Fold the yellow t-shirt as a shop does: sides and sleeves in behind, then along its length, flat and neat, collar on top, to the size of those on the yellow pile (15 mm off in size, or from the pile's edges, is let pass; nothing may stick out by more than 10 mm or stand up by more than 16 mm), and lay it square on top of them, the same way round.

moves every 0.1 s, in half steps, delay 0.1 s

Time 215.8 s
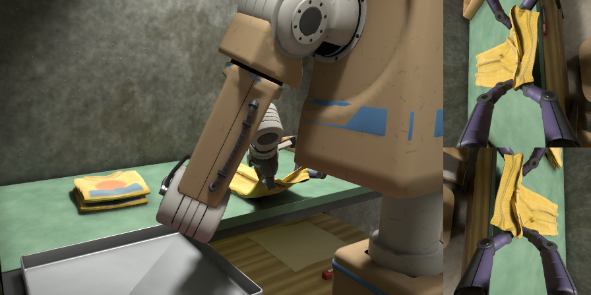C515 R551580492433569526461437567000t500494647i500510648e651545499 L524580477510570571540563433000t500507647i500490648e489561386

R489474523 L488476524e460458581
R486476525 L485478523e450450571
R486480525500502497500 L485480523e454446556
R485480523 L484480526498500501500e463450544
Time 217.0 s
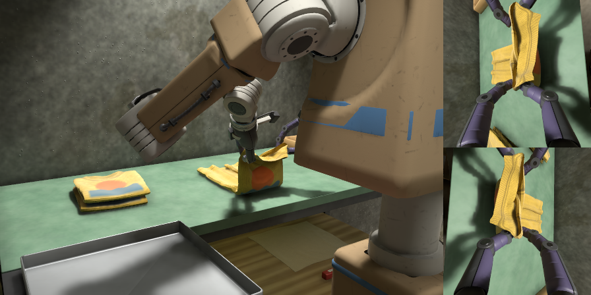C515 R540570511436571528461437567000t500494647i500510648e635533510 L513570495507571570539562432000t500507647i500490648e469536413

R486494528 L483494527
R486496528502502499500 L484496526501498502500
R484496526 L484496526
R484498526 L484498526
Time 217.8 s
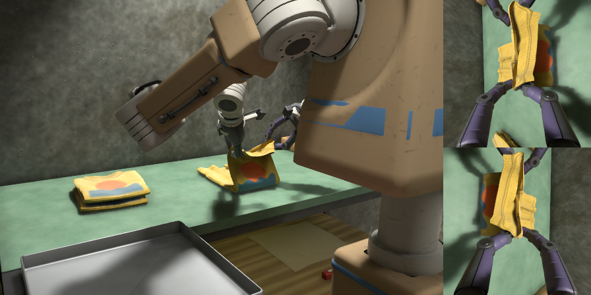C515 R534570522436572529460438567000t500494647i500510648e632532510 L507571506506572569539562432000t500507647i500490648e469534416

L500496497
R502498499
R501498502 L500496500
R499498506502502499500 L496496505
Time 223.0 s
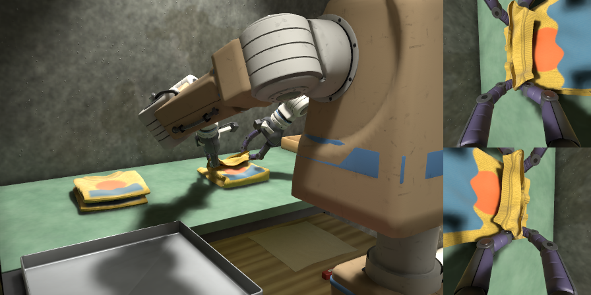C515 R519586547440576527459443571000t500494647i500510648e615535512 L492586532506576565540557429000t500507647i500490648e476536432

R498510504496500498500 L500510503
R500508503 L498508501497500500500
R500502500499502498500
hold
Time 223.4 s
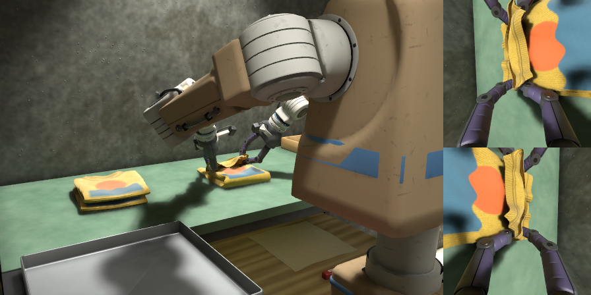C515 R519589549441577525458445572000t500494647i500510648e612535511 L492589533507577563541555427000t500507647i500490648e477536434

R502496496500500500500
hold
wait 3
L503496498
hold
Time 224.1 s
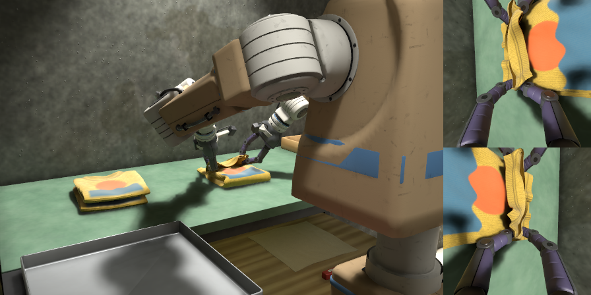C515 R519589549442577525458445572000t500494647i500510648e612535511 L492589533507577563541555427000t500507647i500490648e478536434

hold
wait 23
R498496501t500519490 L500494500502498499500
R496494505501500502500t500511493i500481490 L498494504503498498500t500489494i500519490
R498492507t500493497i500500496 L498494504t500506498i500500497
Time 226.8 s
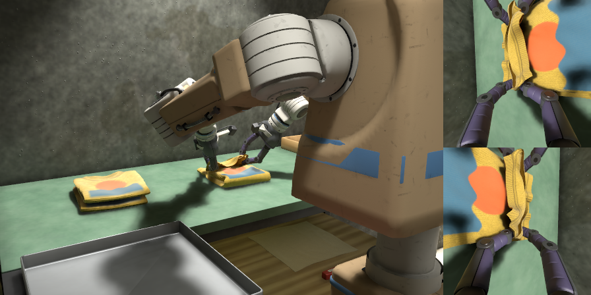C515 R518589549441577525458445572000t500494647i500510648e611534511 L492589533507577563541555428000t500507647i500490648e478536434

R499492506503500500500t500480499i500515498 L498492504503500500500t500519499i500484498
R496492505504500502500t500478500i500519500 L496492505504500502500t500521499i500480499
R498494507i500518501 L495492506t500517500
R496494508503500500500t500494500i500509500 L494492509502500503500t500507500i500492500
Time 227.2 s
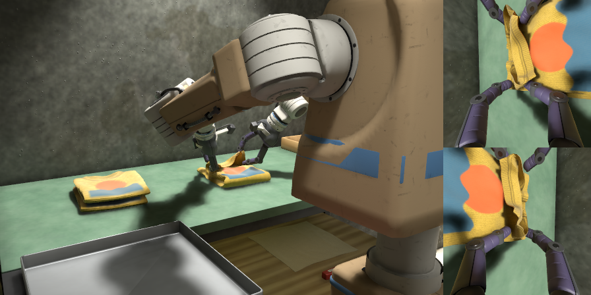C515 R517588551441576526459443571027t500477646i500520646e611534511 L491588535507576565542557429026t500522646i500480646e478535434

R494492509504500502500i500503500 L495492511t500503500i500498500
R494492512t500501500 L494492512503500500500t500502501
R492490513 L494490512503500500500t500500501
R492490513503500500500 L492490513504500502500
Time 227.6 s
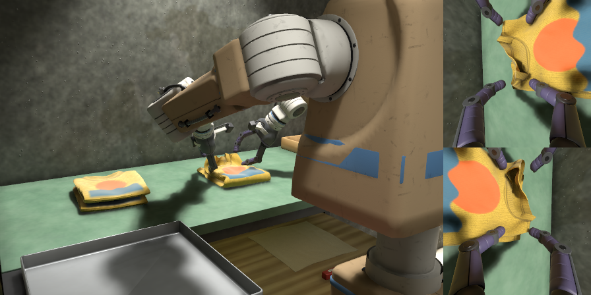C515 R516587554440575528459441570041t500471646i500529647e609532511 L489587538506575566541558430041t500530646i500472646e479534436

R492492513504500502500 L492492513t500498500
R493492515 L492492513504500502500
R493490515504500502500 L492490513
R494492512 L491492511
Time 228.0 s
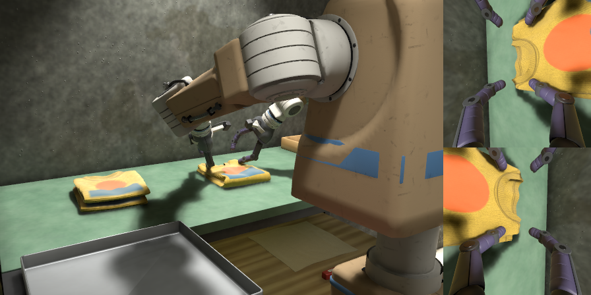C515 R513586558439574529460440569041t500471646i500529647e605529510 L487586541505574568540560431040t500529646i500472646e481531438

R495492511 L494494509501500502500
R496494508504500502500 L496494508504500502500
R498496504 L496494505
R500496503 L500496503
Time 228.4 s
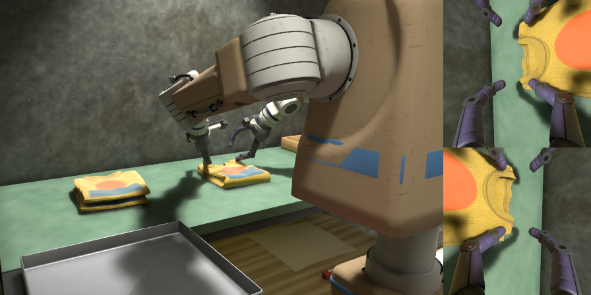C515 R511585561438573530460438568041t500471646i500529647e601527508 L485585545505572569540562432040t500529646i500472646e484529441

R500494500 L500496503501500502500
L499496498
hold
hold
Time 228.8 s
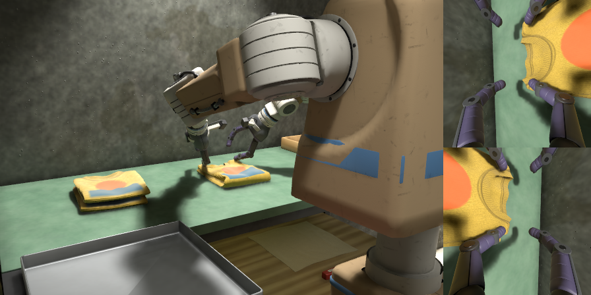C515 R510585562438572531461438567041t500471646i500529647e598525507 L484585546504572569539563432040t500529646i500472646e486527442

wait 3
L504496492
hold
hold
L502494493
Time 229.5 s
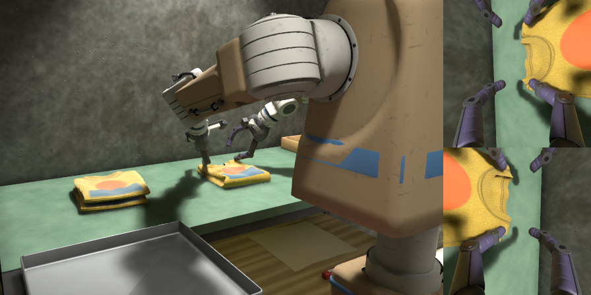C515 R511585562438572531461438567041t500471646i500529647e598525507 L485585546504572569539563433040t500529646i500472646e485528442

R504490495 L502488493
R504474495e492486493 L502476493e510488503
R505458494e497478492 L501458494e514478502
R507450492e501472494 L502448493e514472499
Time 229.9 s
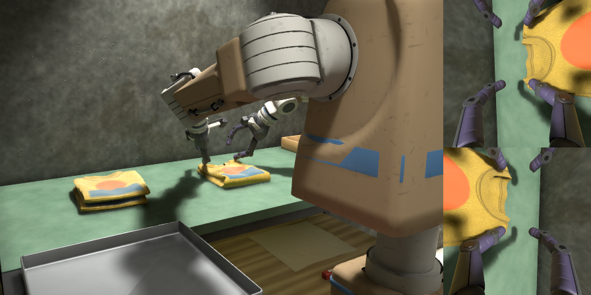C515 R510583563438572531461437567041t500471646i500529647e598524507 L484582546504572569539563433040t500529646i500472646e485527441

R505454494e497470492 L505454494e514470502
R505462494e494468492 L505466494e514470502
R505464494e494468492 L502464496e514470502
R504466495e495472489 L501468494e516474501
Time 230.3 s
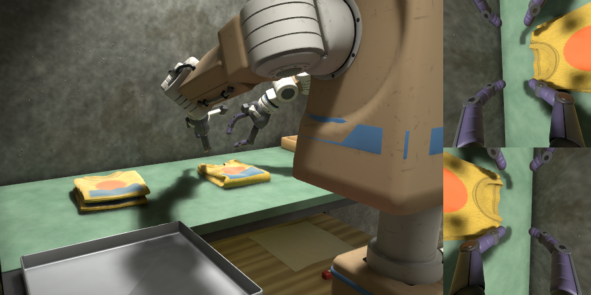C515 R511574562438572530460438568041t500471646i500529647e598519506 L485573546504572569539562432040t500529646i500472646e487522441

R504482492e491478487 L502482493e518480501
hold
hold
hold
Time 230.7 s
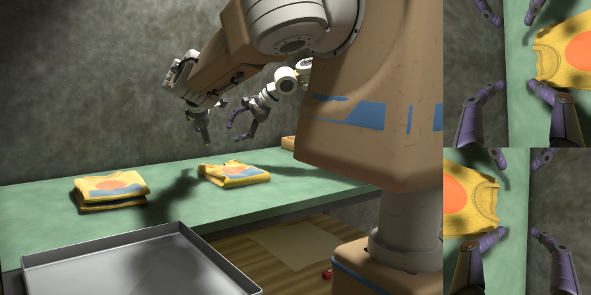C515 R511570562438572530460438567041t500471646i500529647e598515504 L485569546504572569539562432040t500529646i500472646e489519440

hold
R508494494498502501500 L505494494500496497500t500504500i500496501
R514494492495502504500 L507496492501494494500t500505500i500495501
R522492489490502507500 L510496490500492490500i500496500
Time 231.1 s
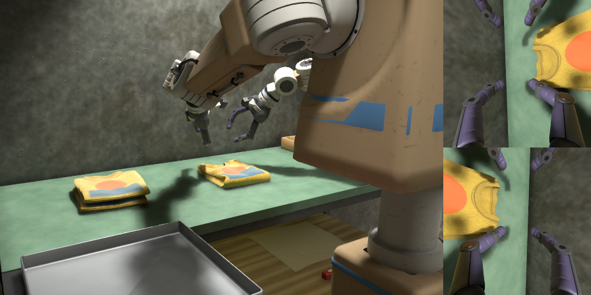C515 R511570562438572530461438568041t500471646i500529647e598516504 L485570546504572569540562433041t500529646i500471646e489520440

R528492487485502511500 L515498487499488486500
R534492485481502514500 L521500485499486481500
R540492483476502515500 L525502484500484480500
R543490481475502516500 L529506482499484478500
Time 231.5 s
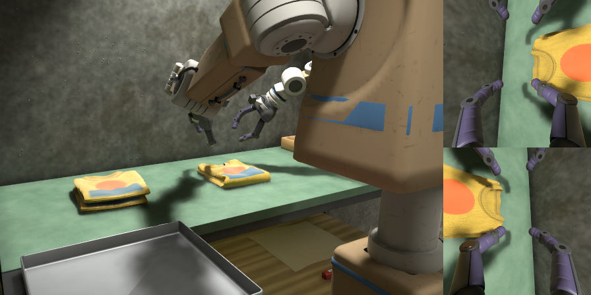C515 R516569560434571524467443575041t500471646i500529647e605521506 L488570544506572569552557436049t500533646i500468647e489524438

R544490483473504517500 L531508478499484478500
R541492482473504517500 L533508478500484480500
R543492481474502519500 L533512478499482478500
R543492481474502519500 L533514481497484480500
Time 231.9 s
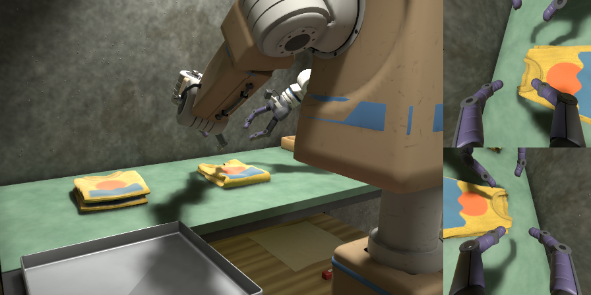C515 R524568557426566513476455586041t500471646i500528647e614527507 L494572540508571570568547444049t500533646i500467646e492532434

R541490482473502517500 L533518481497484480500
R540490483473502517500 L530520480500484480500
R541494482473502517500 L532522479500484480500
R540492481473502517500 L532522479499484478500
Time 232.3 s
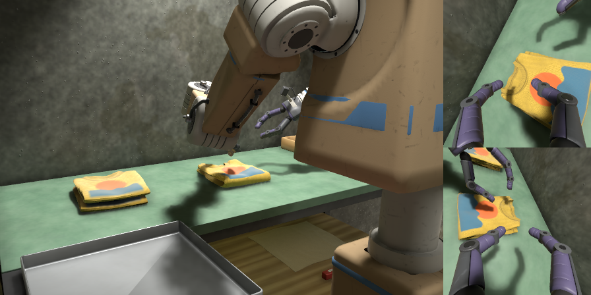C515 R533566554418557503483470594041t500471646i500528647e621531508 L501577537511571570581535453049t500533646i500467646e496540430

R541492482475504516500 L530522480499484478500
R539492482475504516500 L527522483500482480500
R536494481475502516500e532502504 L524522485500482480500
R533492484479502515500 L519522486499484478500
